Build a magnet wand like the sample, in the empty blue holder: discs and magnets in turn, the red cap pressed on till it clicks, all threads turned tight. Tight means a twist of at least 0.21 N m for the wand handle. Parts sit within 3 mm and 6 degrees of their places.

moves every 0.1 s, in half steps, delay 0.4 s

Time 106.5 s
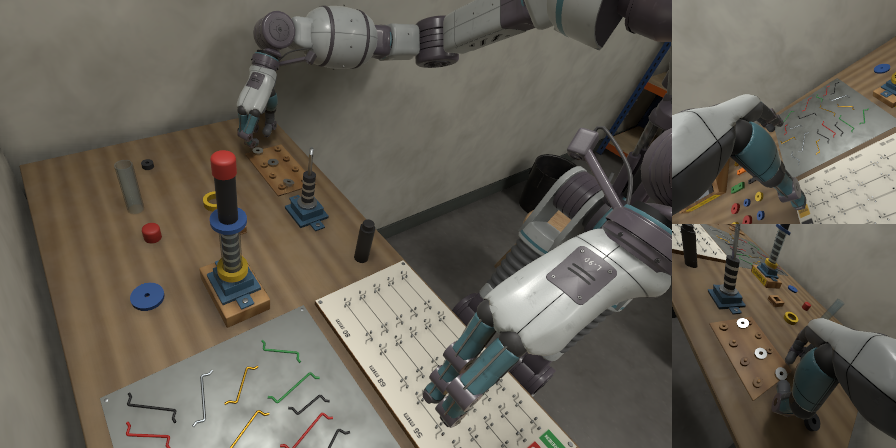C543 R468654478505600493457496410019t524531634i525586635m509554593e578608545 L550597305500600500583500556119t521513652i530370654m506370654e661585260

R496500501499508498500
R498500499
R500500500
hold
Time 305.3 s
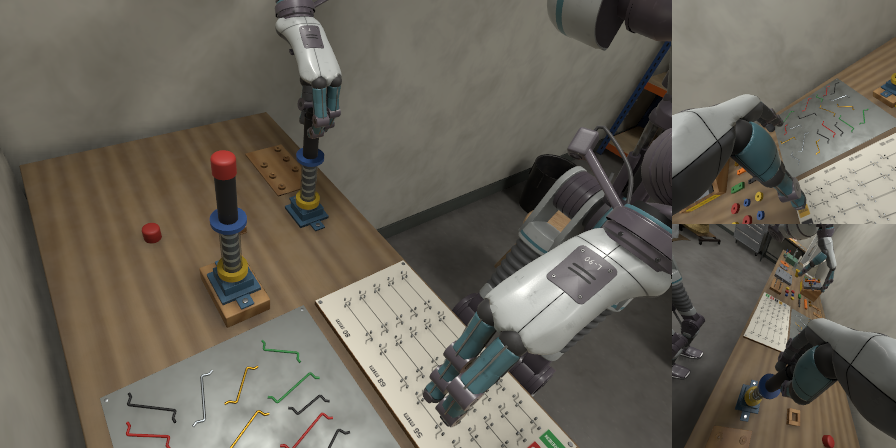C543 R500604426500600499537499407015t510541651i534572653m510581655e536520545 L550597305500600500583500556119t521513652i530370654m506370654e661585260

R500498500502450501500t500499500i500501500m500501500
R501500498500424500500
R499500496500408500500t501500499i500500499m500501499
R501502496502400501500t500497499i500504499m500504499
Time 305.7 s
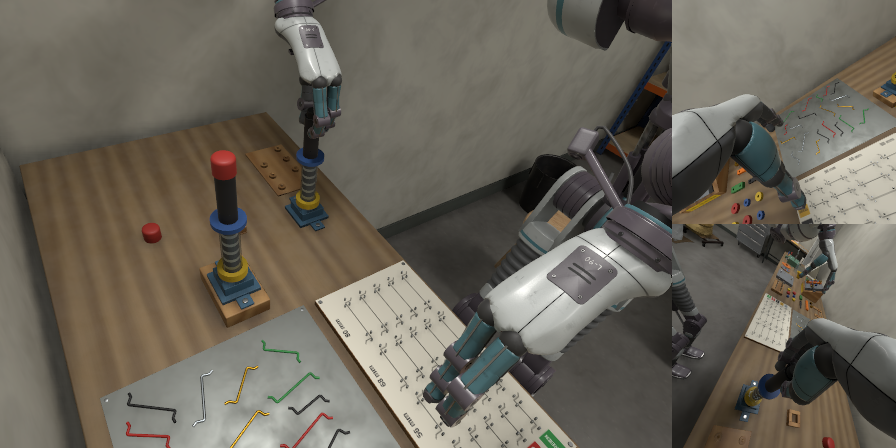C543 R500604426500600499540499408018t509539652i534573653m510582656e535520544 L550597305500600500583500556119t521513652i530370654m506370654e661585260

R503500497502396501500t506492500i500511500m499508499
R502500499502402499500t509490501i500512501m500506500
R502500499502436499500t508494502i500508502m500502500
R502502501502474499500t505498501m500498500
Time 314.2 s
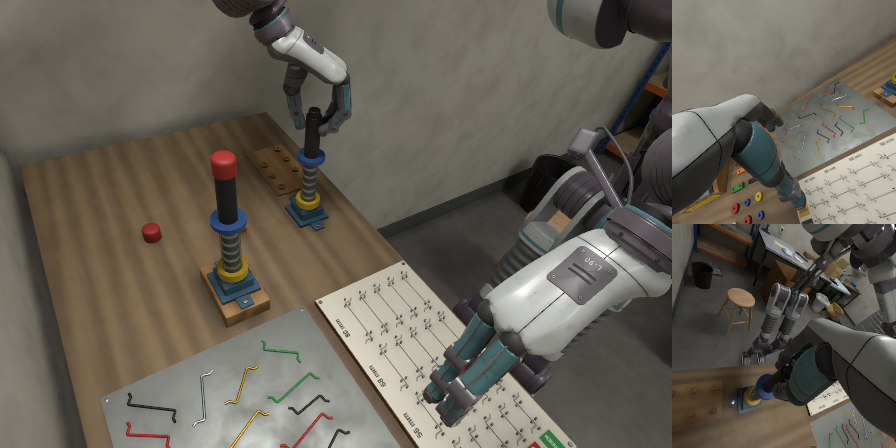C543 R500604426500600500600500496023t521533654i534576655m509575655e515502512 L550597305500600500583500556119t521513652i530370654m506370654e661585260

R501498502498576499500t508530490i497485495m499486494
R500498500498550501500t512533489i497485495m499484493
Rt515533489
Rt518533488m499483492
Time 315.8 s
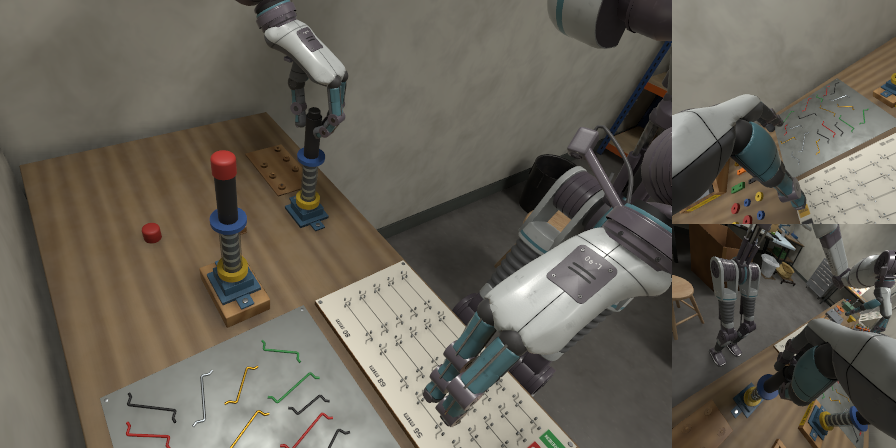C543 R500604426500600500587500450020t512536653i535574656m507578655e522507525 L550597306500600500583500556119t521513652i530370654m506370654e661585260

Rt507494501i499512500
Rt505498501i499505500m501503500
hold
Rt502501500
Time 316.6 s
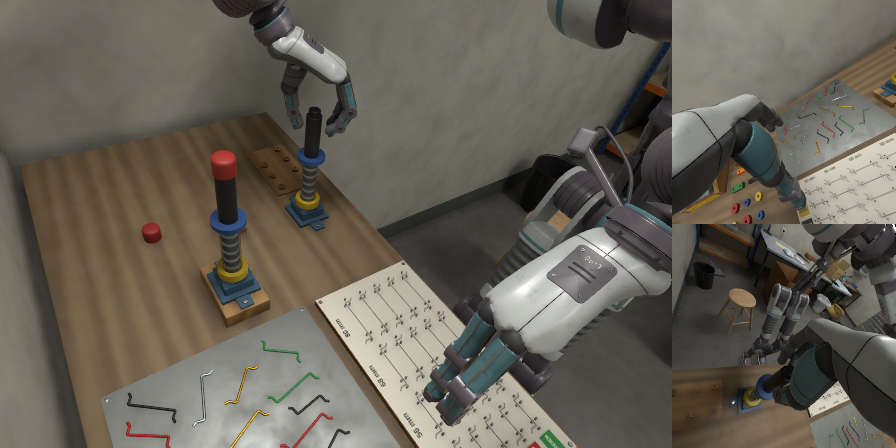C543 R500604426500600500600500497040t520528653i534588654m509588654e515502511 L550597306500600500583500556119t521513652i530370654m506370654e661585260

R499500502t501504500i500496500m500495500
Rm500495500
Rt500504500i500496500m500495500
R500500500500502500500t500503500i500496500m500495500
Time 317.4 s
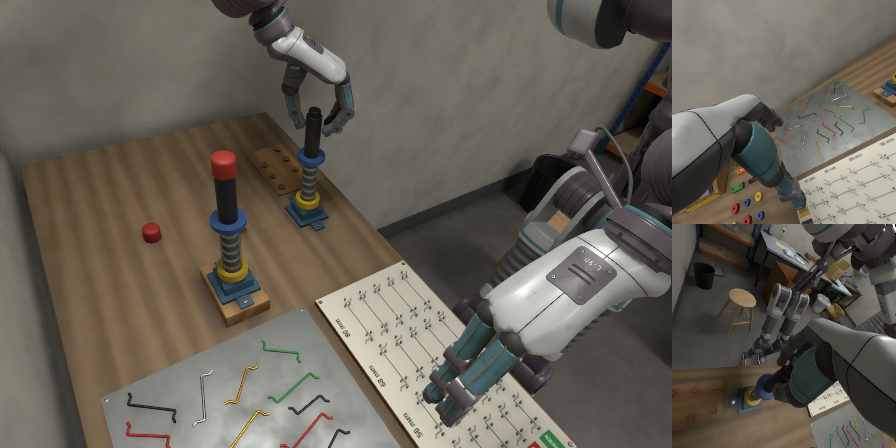C543 R500604426500600500600500497030t522533653i534584654m509582654e515502512 L550597305500600500583500556119t521513652i530370654m506370654e661585260

R500500500500510500500i500496501m500501500
R500500500500536500500i500496500
R500500500500564500500t500502500i499500500m500498500
R499500504498578499500t501515497i499496498m500493497e538524578
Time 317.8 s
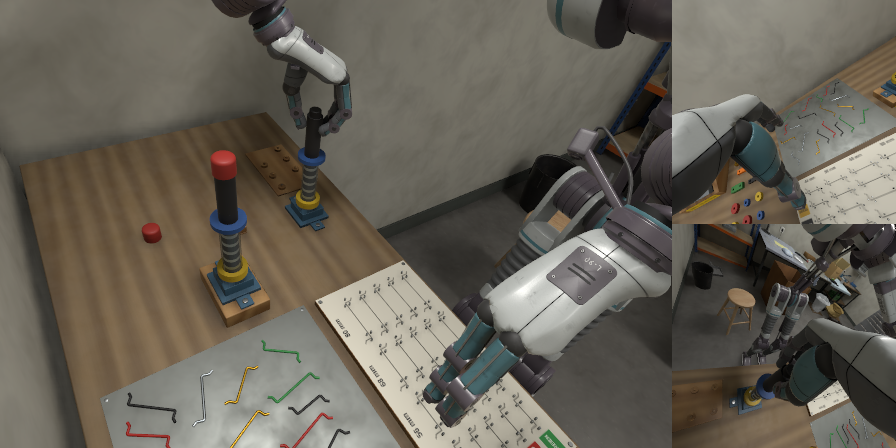C543 R500604426500600500600500496024t522535653i534580654m509577655e515502512 L550597305500600500583500556119t521513652i530370654m506370654e661585260

R501500504498576499500t502526492i498491496m499487494
R500500500498550499500t504533488i498485494m499484492
R501500498i498486495
R499498498t509531489m499483492
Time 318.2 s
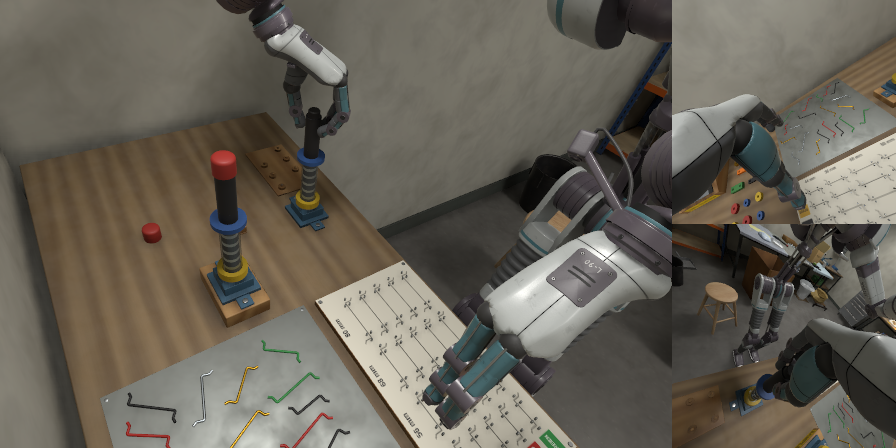C543 R500604425500600501596501471023t522533653i534576655m509577655e518505518 L550597305500600500583500556119t521513652i530370654m506370654e661585260

hold
Ri497486495
hold
R500498500500514500500
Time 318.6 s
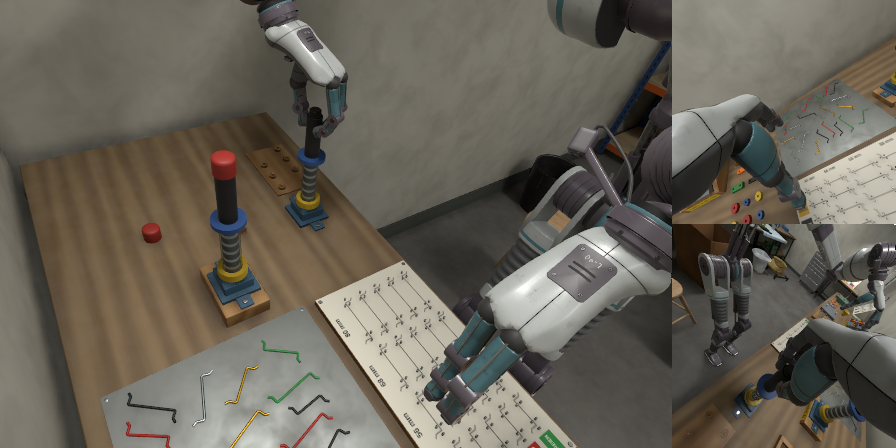C543 R500604426500600500579500439018t517537652i534575654m510577654e524508528 L550597306500600500583500556119t521513652i530370654m506370654e661585261

R500498500500538500500t510531489
R500498500500556500500
R499498502500562500500
R499498502498548501500t514531489m498482492
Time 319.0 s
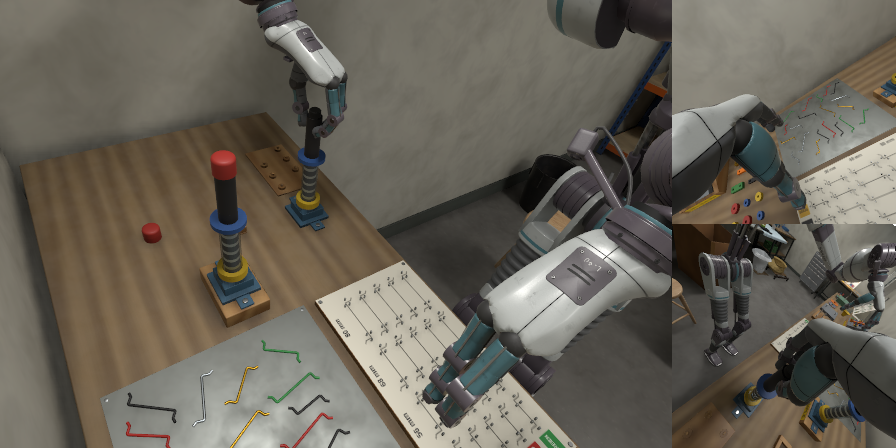C543 R500604426500600500579500439018t518537652i534575654m510577654e524508529 L550597305500600500583500556119t521513652i530370654m506370654e661585260

R500498500498526501500
Rt519531489i497489496m498481492
hold
Rt520531489m498480491
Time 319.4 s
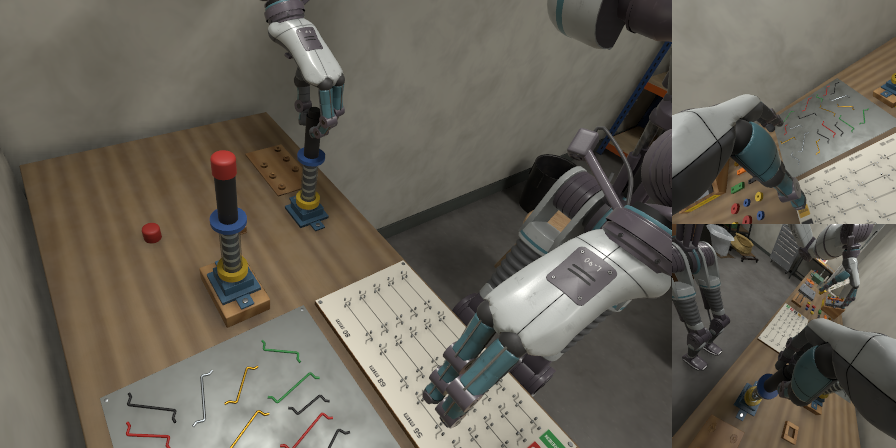C543 R500604426501600501555500417017t514538652i534574653m510577655e531514538 L550597305500600500583500556119t521513652i530370654m506370654e661585260

R498498499500514500500
R499498502502534501500t521532489m497480491
R499498502500538500500t522532488
R499498502499524502500
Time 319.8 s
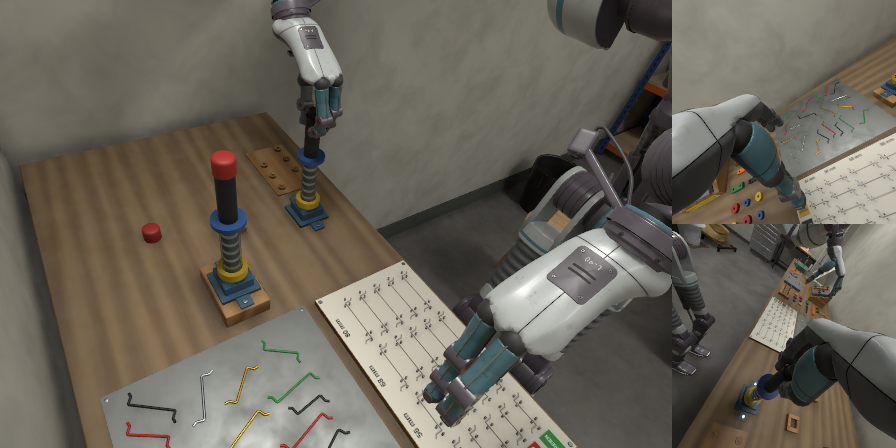C543 R500604426500600499546499411017t513538652i534573653m510577655e533517542 L550597305500600500583500556119t521513652i530370654m506370654e661585261

Rt523531488i497488495
hold
R499498498500504500500
Rt513516496i498493498m500490496
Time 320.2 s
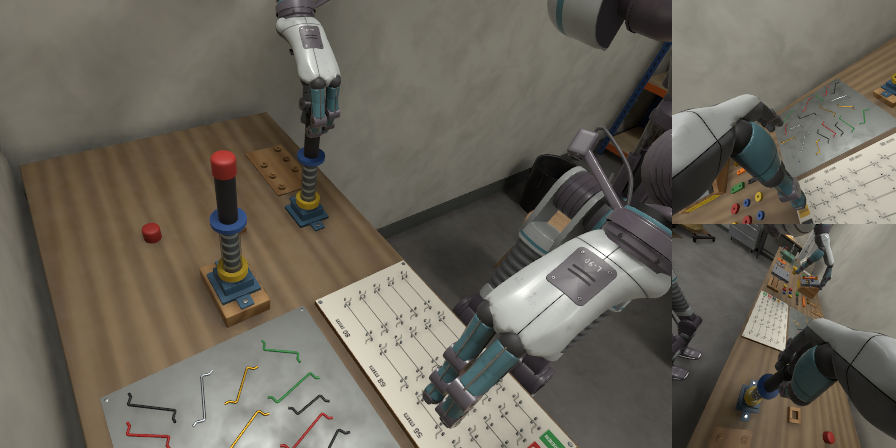C543 R500604426501600500532500405016t513539652i534573653m509577655e537521546 L550597305500600500583500556119t521513652i530370654m506370654e661585260

Rt499500500i499500500m500501500
Rt500499500i499501500
hold
Rt501500500i500501500m500500499
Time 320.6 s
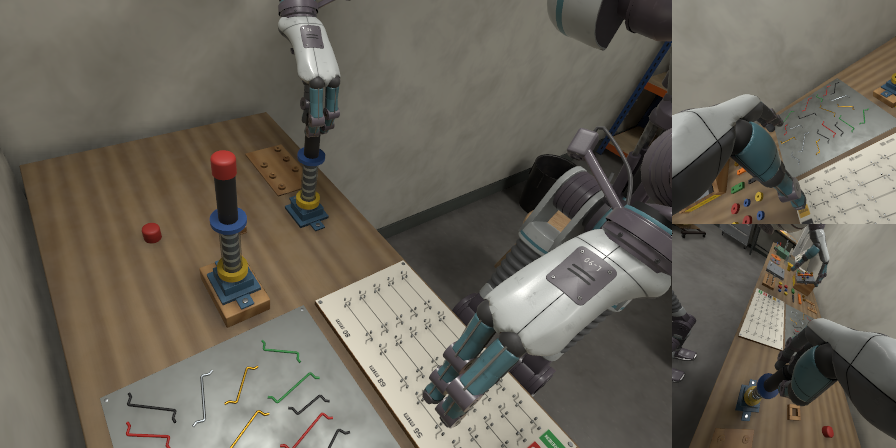C543 R500604426500600500529500404016t514539652i535573653m508577655e538523547 L550597305500600500583500556119t521513652i530370654m506370654e661585260

Rt501500500m500501500
Rt502496500i500504500m500505500
Rt506492501i500510500m500509500
Rt507489501i499515500m501509500
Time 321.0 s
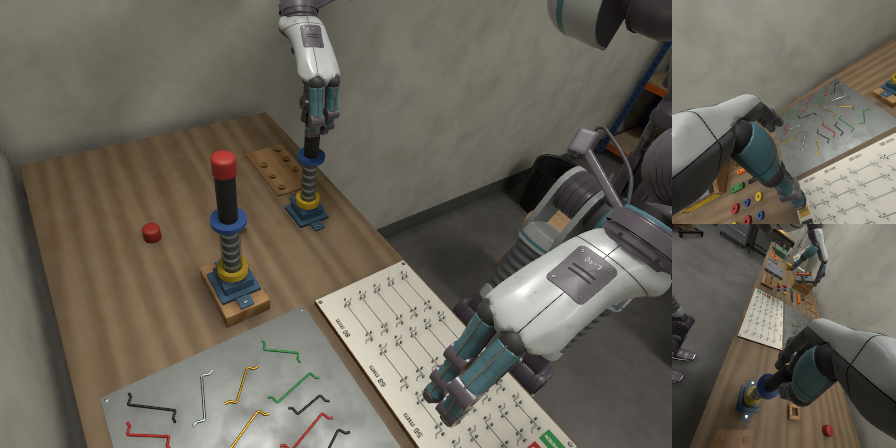C543 R500604426500600500528500404020t512537652i535575654m508579655e538523547 L550597305500600500583500556119t521513652i530370654m506370654e661585261

Rt505494501i499509501
Rt503498500
hold
Rt501500500
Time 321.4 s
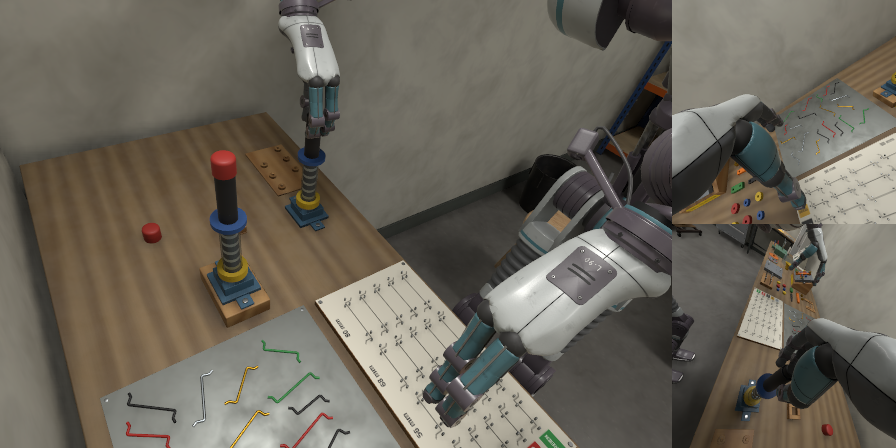C543 R500604426500600500528500404029t515533652i535581654m508584655e538523547 L550597305500600500583500556119t521513652i530370654m506370654e661585261

hold
R500490500
R500472500
R496454499
R492442498500504500500
R471464492500512500500
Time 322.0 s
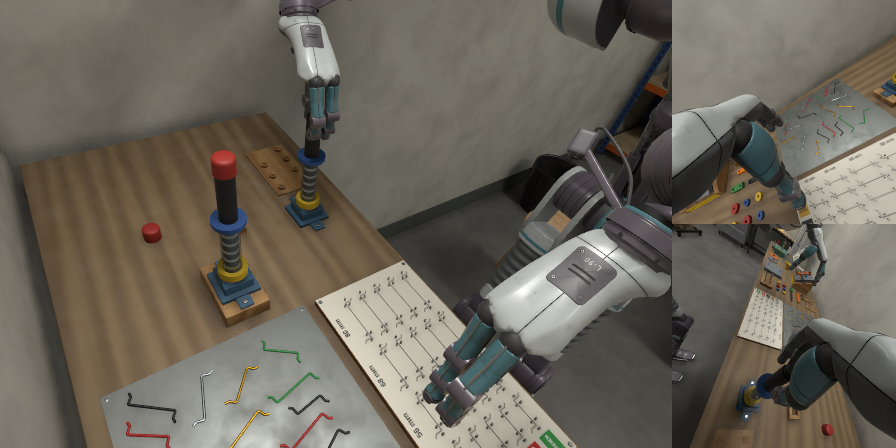C543 R500604426500600500527500404043t521526653i534590655m509589655e538524547 L550597305500600500583500556119t521513652i530370654m506370654e661585261

R441512481500524500500
R417554471501534498500
R409568469500538500500
R409568469500538500500
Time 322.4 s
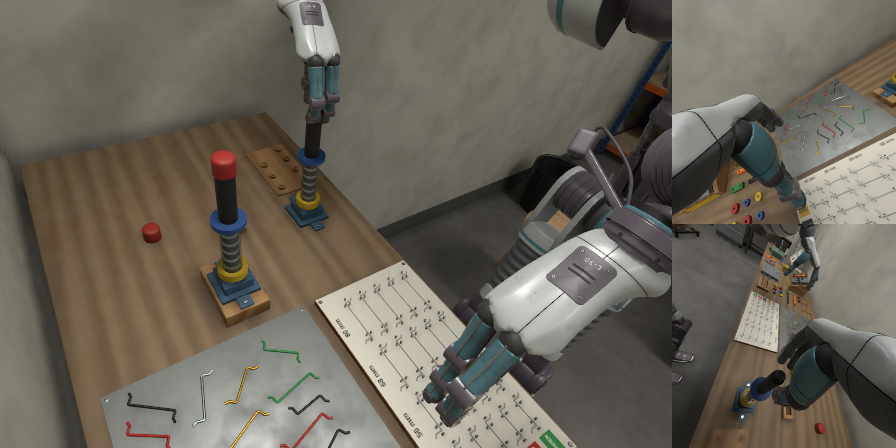C543 R499596425500600499526500404043t521526653i534590655m509589655e539524548 L550597305500600500583500556119t521513652i530370654m506370654e661585261

R410566471499538502500
R410566471499538504500
R410566471499538504500
R411568470499538502500e449480410
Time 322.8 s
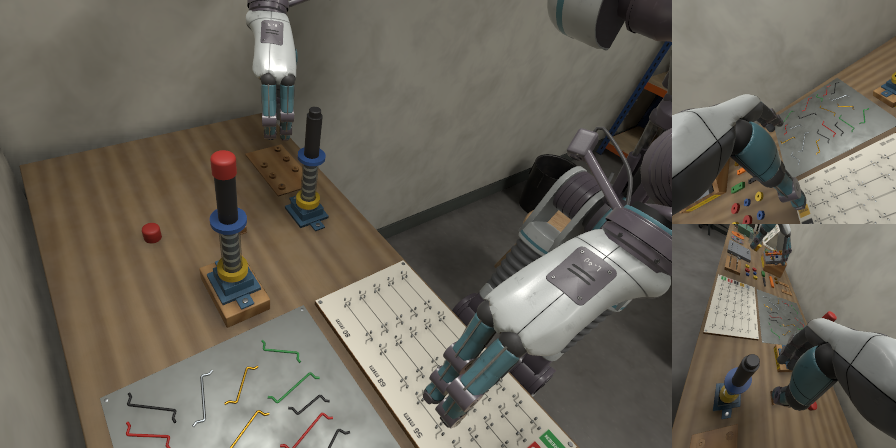C543 R484603421501600500505500400043t521526653i534590655m509590655e532511539 L550597305500600500583500556119t521513652i530370654m506370654e661585261

R409568469499538502500e448480399
R411568470499538502500e449486391
R409564469499538504500e452490386
R412568472499538504500e454500380
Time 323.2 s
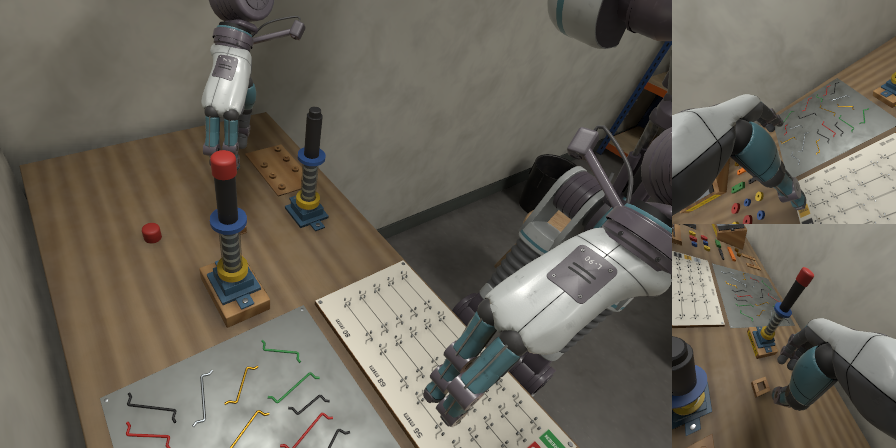C543 R463618414501600500475501403043t521526653i534590655m509590655e521505523 L550597305500600500583500556119t521513652i530370654m506370654e661585261

R412570472499538504500e458508375
R417560471499534504500e465512379
R430554475501528502500e472518392
R451536483501520502500
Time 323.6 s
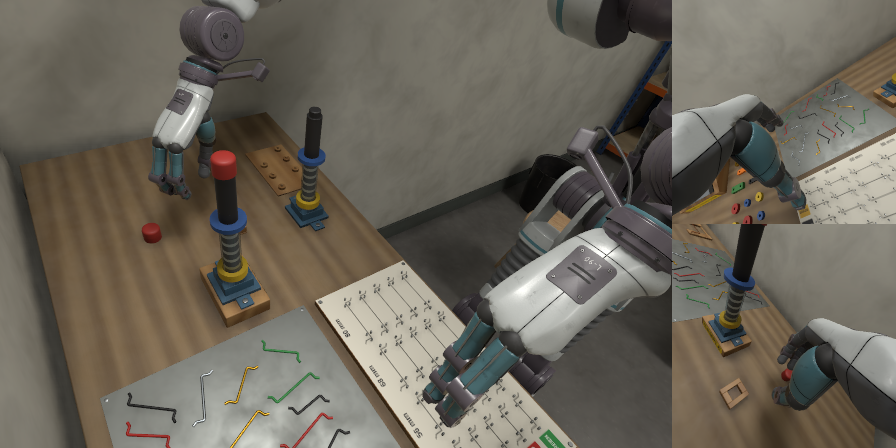C543 R447630409502600500452501412043t521526653i534590655m509590655e510503502 L550597305500600500583500556119t521513652i530370654m506370654e661585260

R477516493
R494504500499504504500
hold
hold
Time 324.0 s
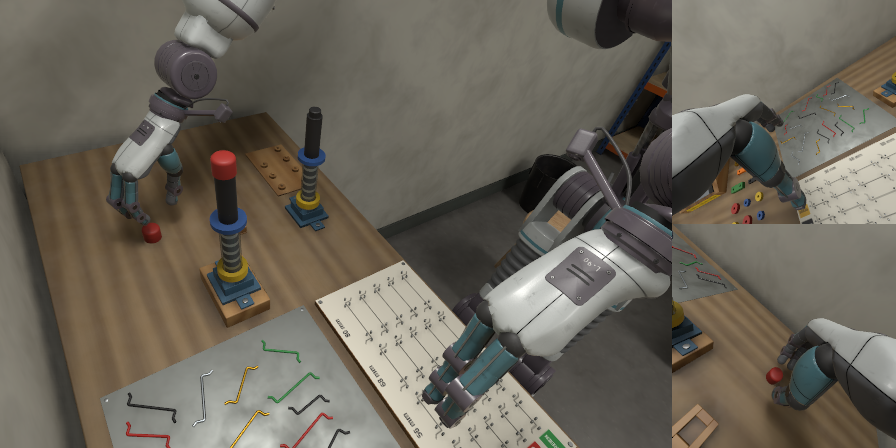C543 R428644403502600500431501427043t521526653i534590655m509590655e502507479 L550597305500600500583500556119t521513652i530370654m506370654e661585261

hold
hold
hold
hold
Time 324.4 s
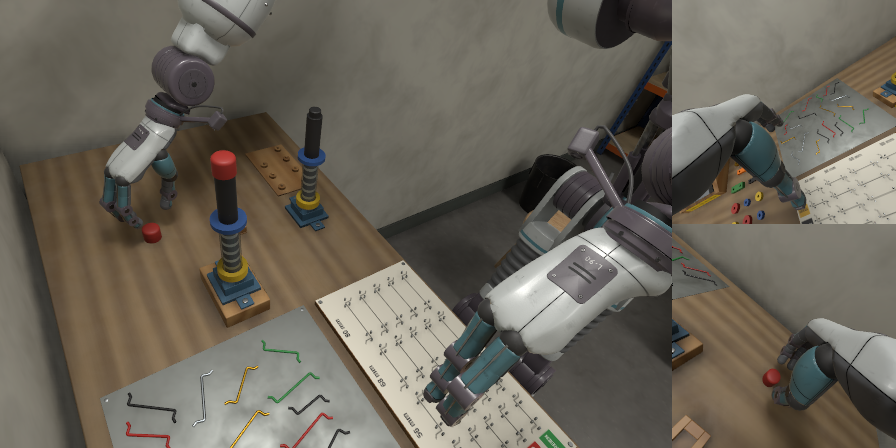C543 R427645403500600499429500429043t521526653i534590655m509590655e501508474 L550597306500600500583500556119t521513652i530370654m506370654e661585261

hold
R501512490
R500524479
R499530483
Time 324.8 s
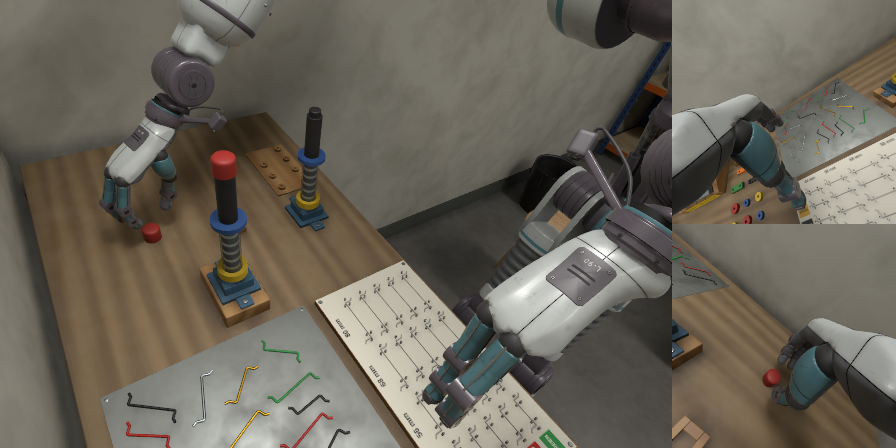C543 R426645403500600499429500429043t521526653i534590655m509590655e501508474 L550597305500600500583500556119t521513652i530370654m506370654e661585260

R498526493
R499526498
R502526501
hold
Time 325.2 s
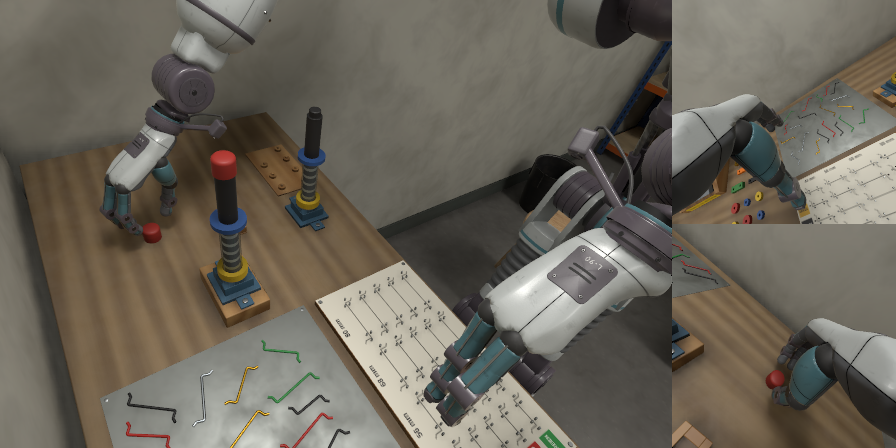C543 R427647401500600499429500429043t521526653i534590655m509590655e500509472 L550597305500600500583500556119t521513652i530370654m506370654e661585261

R500504500
hold
hold
hold
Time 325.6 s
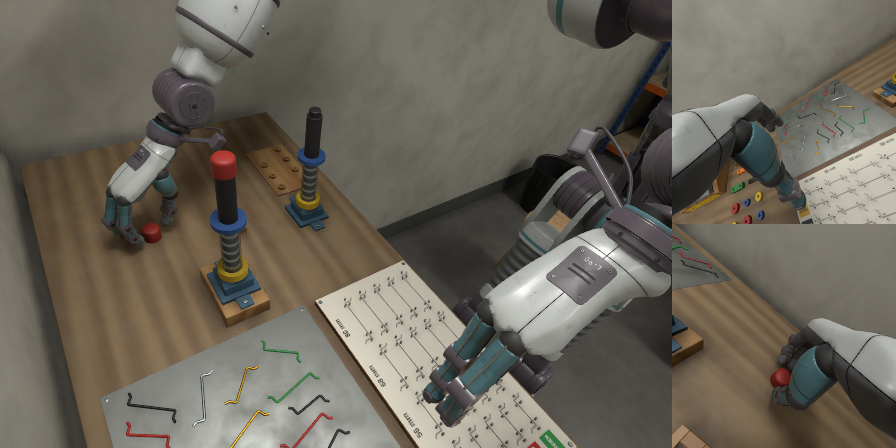C543 R427653400500600500429500429043t521526653i534590655m509590655e499514470 L550597305500600500583500556119t521513652i530370654m506370654e661585260

hold
R499478512
R498458522502498501500
R497454524503490503500
R499470516506480508500
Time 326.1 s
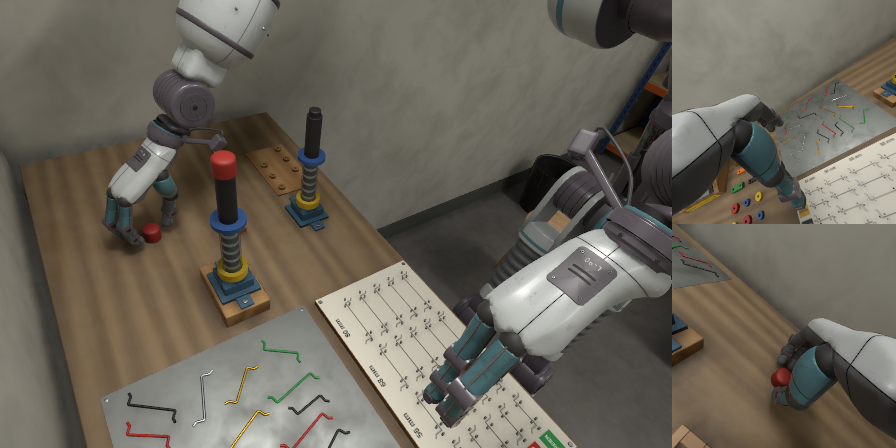C543 R426653400500600499429500429043t521526653i534590655m509590655e499514470 L550597305500600500583500556119t521513652i530370654m506370654e661585260

R498486508507474511500
R496494499509470511500
R497502497509474511500
R498502499506478508500e500520521
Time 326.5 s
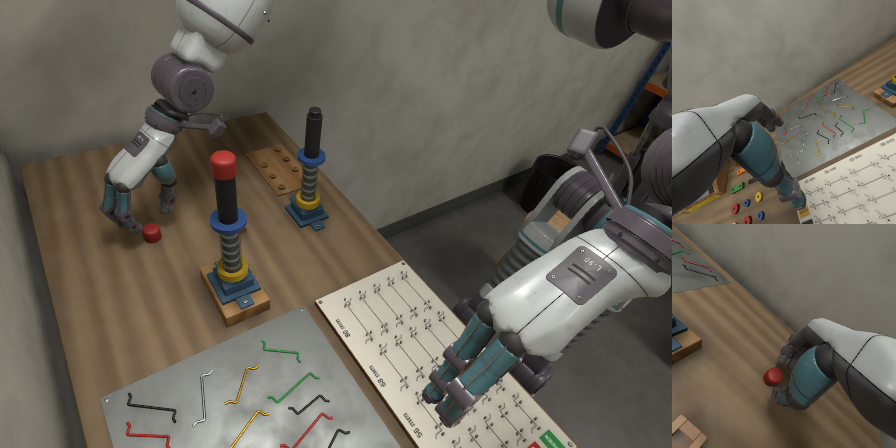C543 R426647403499600501431500427043t521526653i534590655m509590655e501510475 L550597305500600500583500556119t521513652i530370654m506370654e661585260

R500498500503488505500
hold
hold
hold
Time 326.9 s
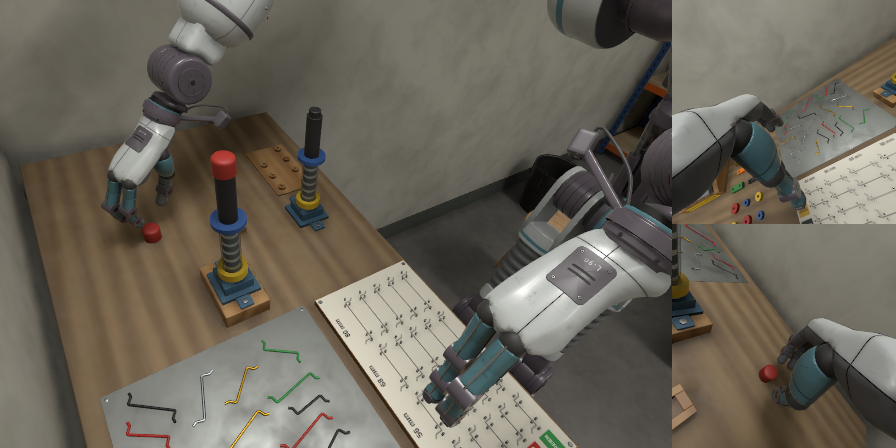C543 R425645404491599505445500416043t521526653i534590655m509590655e501513482 L550597305500600500583500556119t521513652i530370654m506370654e661585260

hold
hold
hold
hold
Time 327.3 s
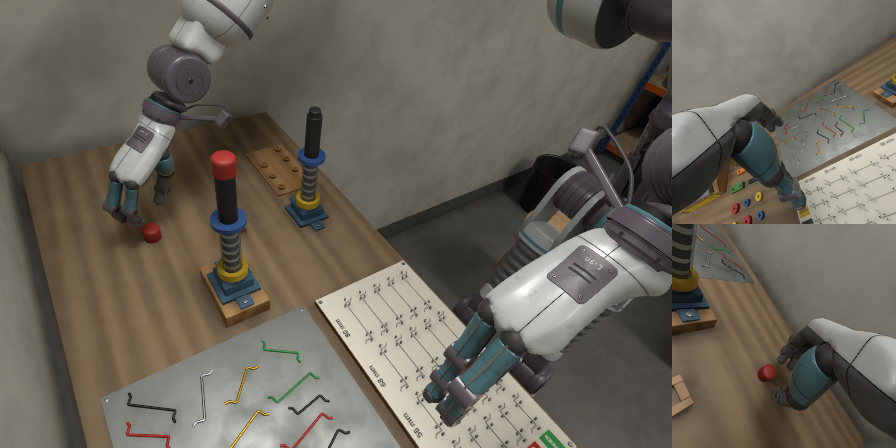C543 R425645404487599507452500413043t521526653i534590655m509590655e501514483 L550597305500600500583500556119t521513652i530370654m506370654e661585260

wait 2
R501502498
hold
R501502498
hold
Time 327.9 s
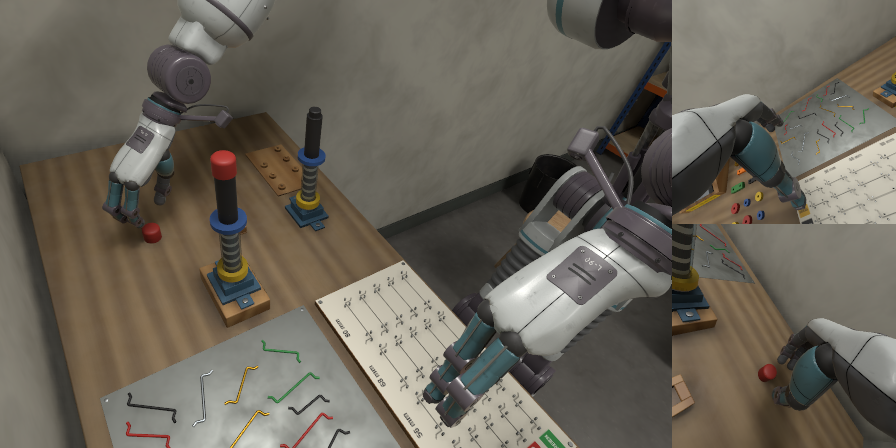C543 R425645404488599507451500413043t521526653i534590655m509590655e501514483 L550597305500600500583500556119t521513652i530370654m506370654e661585260

hold
R506510485
R513520470
R512528474
R504528487
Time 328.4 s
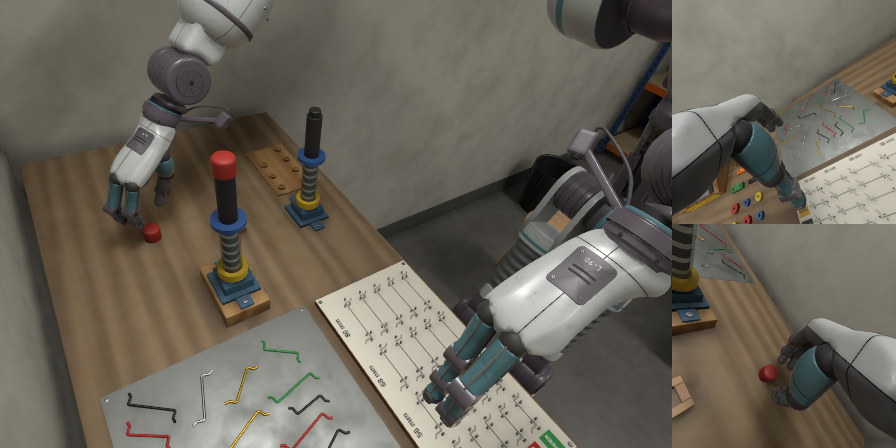C543 R425645404488599507451500413043t521526653i534590655m509590655e501514483 L550597305500600500583500556119t521513652i530370654m506370654e661585260

R501530498
R499528502
R499516502
hold
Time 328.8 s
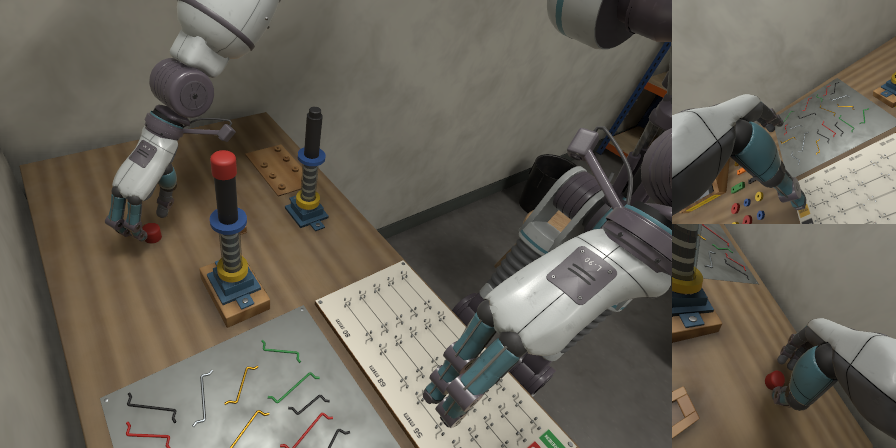C543 R427649400488599507451500413043t521526653i534590655m509590655e500515477 L550597305500600500583500556119t521513652i530370654m506370654e661585260

R501498498
hold
Rt500502500i500497499m500497499
Rt500505500i500494499m500494499
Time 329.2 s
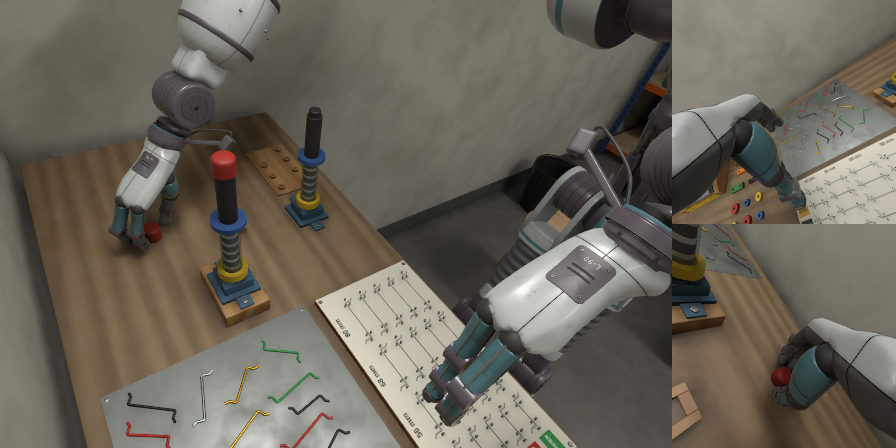C543 R427654400488599507451500413043t521526653i534590655m509590655e499519476 L550597306500600500583500556119t521513652i530370654m506370654e661585260

Ri500495500
Rt500504500i500496500m500495500
Rt500504500i500496500m500496500
Rt500504500i500495500m500496500
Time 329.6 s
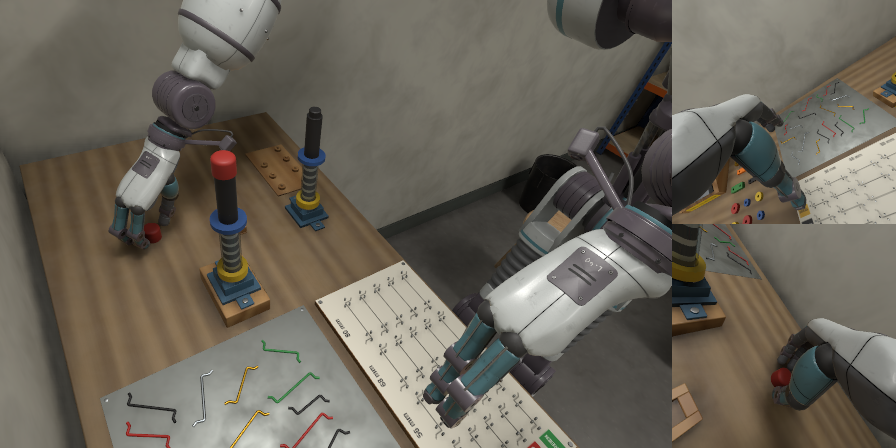C543 R427654400487599507451500413040t521528653i534588654m509588654e499519476 L550597305500600500583500556119t521513652i530370654m506370654e661585260

Rt500504500m500495500
Rt500499500i500496500m500501500
Ri500495500m500501500
hold
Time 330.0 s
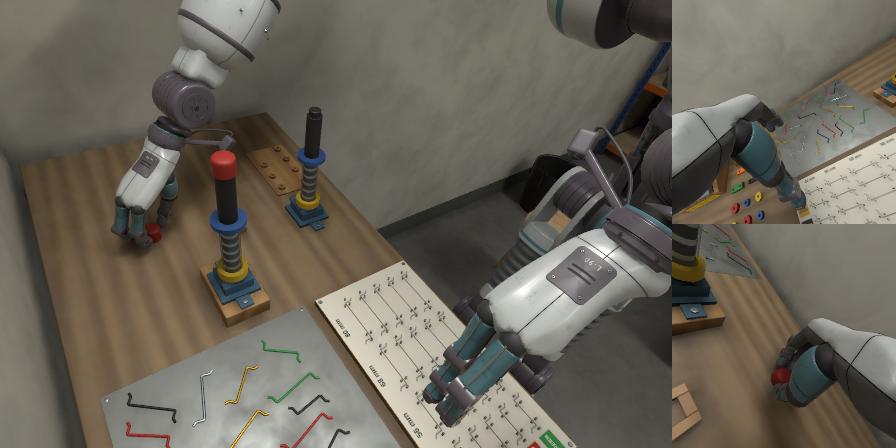C543 R427654400488599507451500413028t521533653i534582654m509581654e499519476 L550597305500600500583500556119t521513652i530370654m506370654e661585260

Rt501507498i499499499m500497499
Rt502516497i499497499m499493498
Rt502517496i499495498m499493498
R500492500t501518495i499492497m500492497
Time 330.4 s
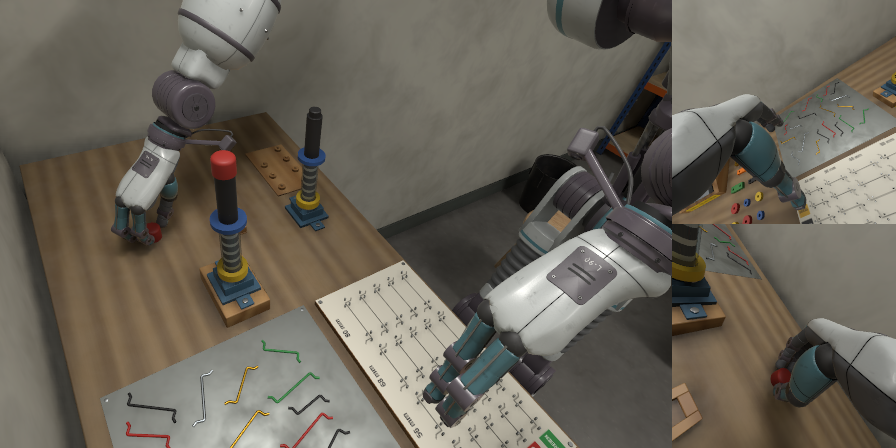C543 R427654400487599507451500413027t521532653i534577655m509581654e499519476 L550597305500600500583500556119t521513652i530370654m506370654e661585260

R504480501500498500500t501519494i498490496m500490496
R519460508500496500500t502521494i498489497m500489496
R539448518501494498500
R557434525500490500500t502522494i498489497
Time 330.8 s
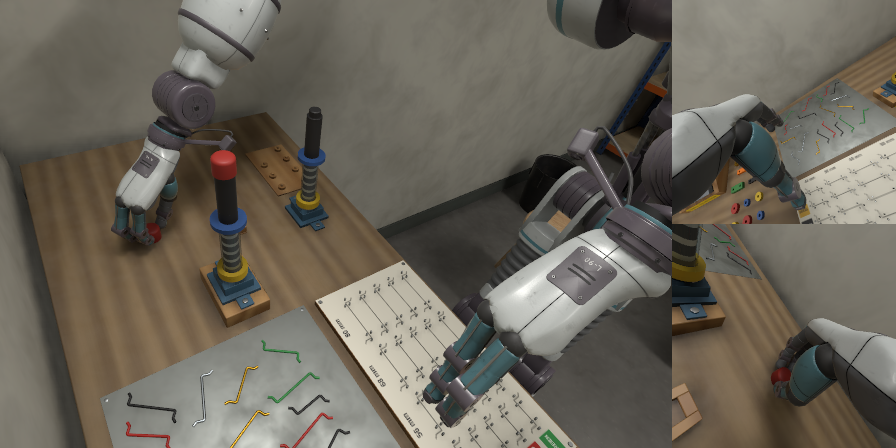C543 R427654400488599507451500413023t522536653i534578654m509580654e499519476 L550597305500600500583500556119t521513652i530370654m506370654e661585260

R573430530500488500500t502525492i498487496m499487495
R576428531501488498500t503528490i498486495m499486494
R578428533501488498500t503530489i498485494m499485493
R578430533501488498500m499485494
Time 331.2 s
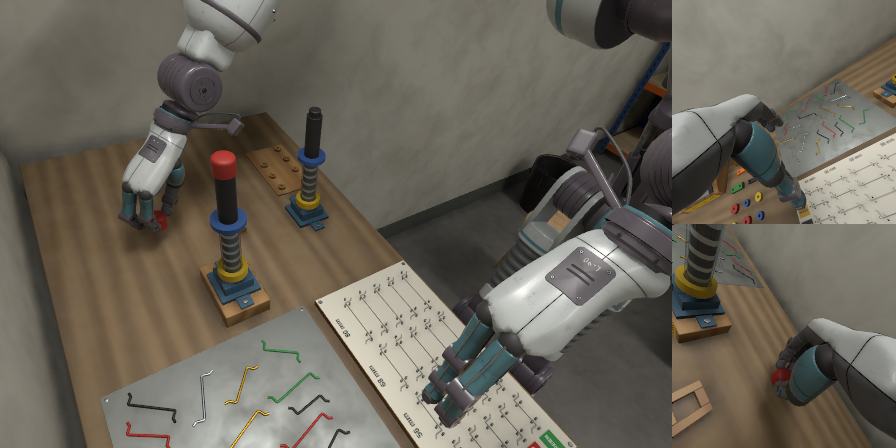C543 R432645402487599506454500411022t521536653i534577654m509580654e501512480 L549597305500600500583500556119t521513652i530370654m506370654e661585260

R578430533501488498500i497486495
R578428533501486496500
R578428533503486497500e553458574
R576428533502488499500e557458569
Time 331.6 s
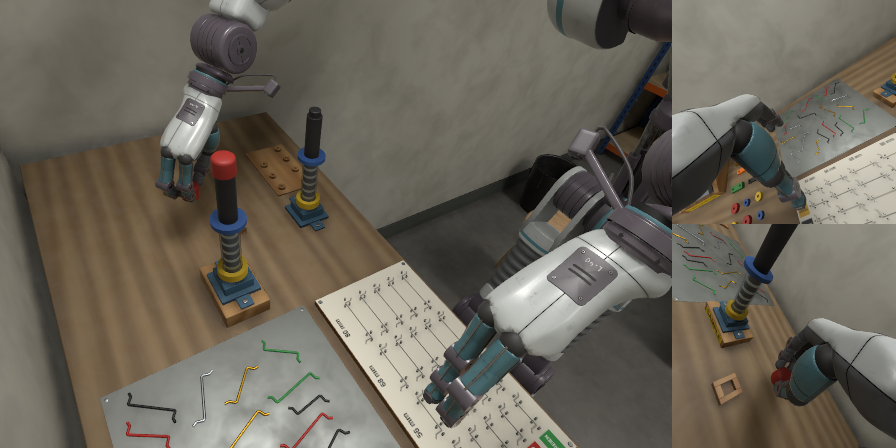C543 R448630408486599504463499407021t521537653i534577654m509579654e509495490 L550597305500600500583500556119t521513652i530370654m506370654e661585260

R576428531501488498500e561464574
R578430531501488496500
R578428531501486498500
R576430533501486498500
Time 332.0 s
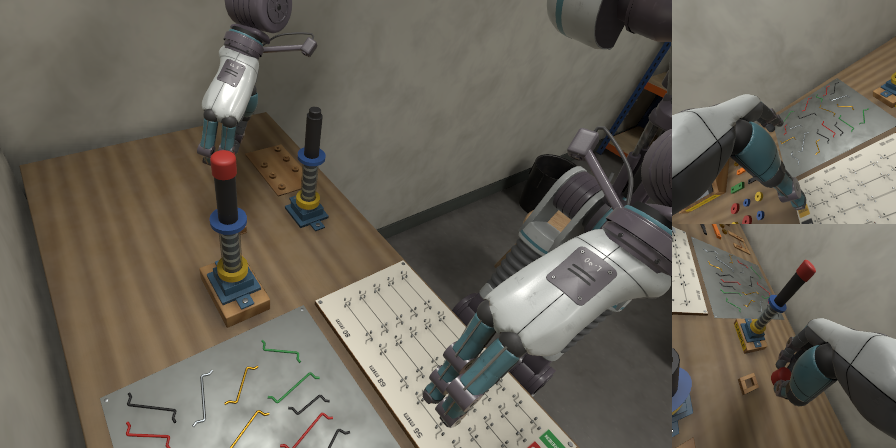C543 R462617414486599504471499404021t521537653i534577654m509579654e519484505 L550597305500600500583500556119t521513652i530370654m506370654e661585260

R574434532501488498500e571486571
R565440527503490497500e564480552
R552450522502492499500e554488543
R530472511e531500530
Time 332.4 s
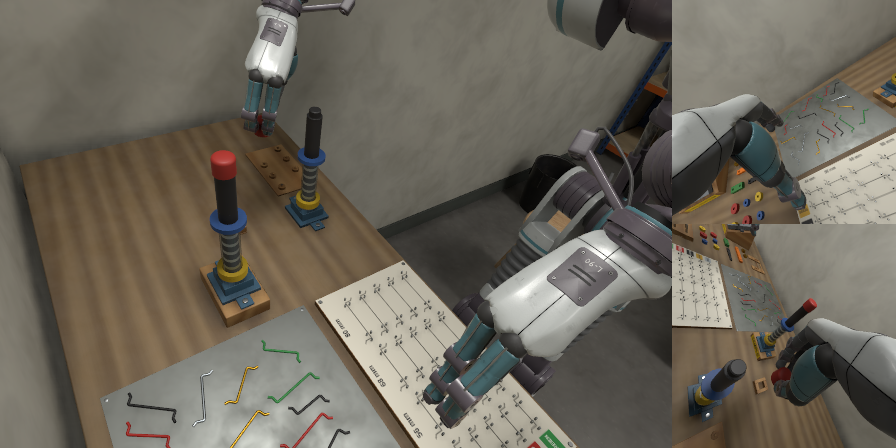C543 R481600421485599502481499402021t521537653i534577654m509579654e534477521 L550597305500600500583500556119t521513652i530370654m506370654e661585260

R509490505501498498500e511502512
Rt502527491m500486494
Rt501520494i498489497m500489496
Rt501519494i498490497
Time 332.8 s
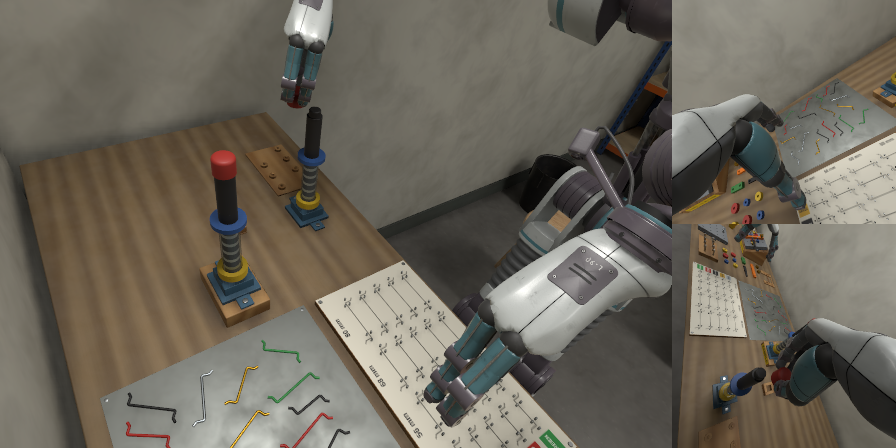C543 R493588426485599501488499401021t521537653i534577654m509579654e547474533 L550597305500600500583500556119t521513652i530370654m506370654e661585261

R502498499
Rt501520494
hold
hold
